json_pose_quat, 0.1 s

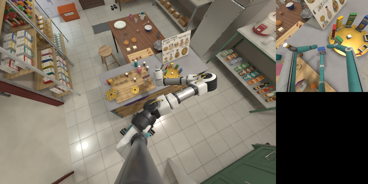R 248 -703 122, 24 -65 -72, -86 20 -46, 40, tips 0 -26 200, 23 13 199, -23 13 199. Base. Head -50 68. Camera 21 -55 1041, 24 -28 -93, -76 -65 0
{"arm": {"position": [0.248, -0.703, 0.122], "rotation": [0.091, 0.520, -0.768, 0.362], "gripper": 0.040, "thumb": [0.000, -0.026, 0.200], "index": [0.023, 0.013, 0.199], "middle": [-0.023, 0.013, 0.199]}, "base": [0.000, 0.000, 0.000], "head": [-0.865, 1.186]}

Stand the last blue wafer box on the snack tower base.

{"arm": {"position": [0.249, -0.706, 0.123], "rotation": [0.051, 0.469, -0.828, 0.302], "thumb": [0.000, -0.027, 0.199]}, "head": [-0.864, 1.186]}
